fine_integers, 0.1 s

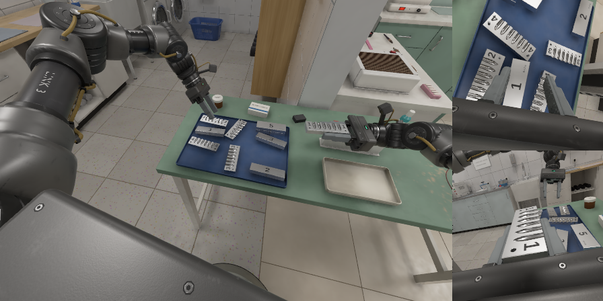R 615 -101 162, -26 96 0, 96 26 0, 40. L 619 287 109, -9 -58 -81, -94 -21 26, 52. Camera 121 29 565, 58 24 -78, 38 -93 0
61508,-10083,16201,-10145,-13240,-10068,3979,61900,28738,10875,20564,-15225,3844,5156

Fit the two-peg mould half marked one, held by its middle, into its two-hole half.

61488,-10105,16246,-10132,-13232,-10073,2985,61994,30714,8351,20542,-15166,3672,5155
